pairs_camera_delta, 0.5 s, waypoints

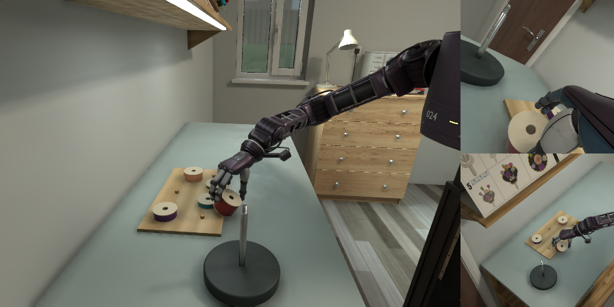R -2 106 672, -23 97 12, -74 -9 -67, 76, tips 13 -5 105, 20 83 105, 6 83 105, -8 34 55, -18 33 50. Base. Camera 397, 2 -93 -37

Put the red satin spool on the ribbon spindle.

position x=-1 y=+7 z=+3 rotation rx=+0.1 ry=+0.0 rz=+0.1 grip=-10 thumb thumb_x=+0 thumb_y=+4 thumb_z=+0 index index_x=+0 index_y=-6 index_z=+0 middle middle_x=+0 middle_y=-6 middle_z=+0 little little_x=+0 little_y=+0 little_z=+0 | base forward=+0 left=+0 turn_left=+0.0
